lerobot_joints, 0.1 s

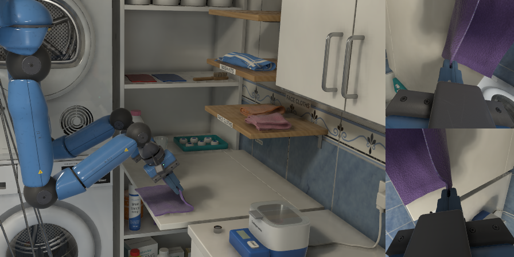R joints -3 -3 126 -1 -89 -88, 512 -195 80, 57 2 -82, 82 1 57, 5. L joints -36 6 115 -21 -93 -57, 504 8 81, 57 3 -82, -82 -6 -57, 3. Torso joints 681. Base. Camera -9 -1657 677, 35 90 -25, 94 -35 3
{"right_j1.pos": -3.1, "right_j2.pos": -2.8, "right_j3.pos": 126.0, "right_j4.pos": -0.8, "right_j5.pos": -88.6, "right_j6.pos": -88.3, "right_grip.pos": 5, "left_j1.pos": -35.8, "left_j2.pos": 6.4, "left_j3.pos": 115.4, "left_j4.pos": -20.9, "left_j5.pos": -93.1, "left_j6.pos": -56.8, "left_grip.pos": 4, "t1.pos": 680.7, "forward.pos": 0.0, "left.pos": 0.0, "turn_left.pos": 0.0}

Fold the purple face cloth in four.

{"right_j1.pos": -3.6, "right_j2.pos": -9.3, "right_j3.pos": 128.3, "right_j4.pos": -1.5, "right_j5.pos": -80.0, "right_j6.pos": -87.9, "right_grip.pos": 7, "left_j1.pos": -39.1, "left_j2.pos": 1.4, "left_j3.pos": 117.2, "left_j4.pos": -25.2, "left_j5.pos": -87.6, "left_j6.pos": -52.9, "left_grip.pos": 6, "t1.pos": 680.7, "forward.pos": -0.1, "left.pos": -0.1, "turn_left.pos": 0.0}
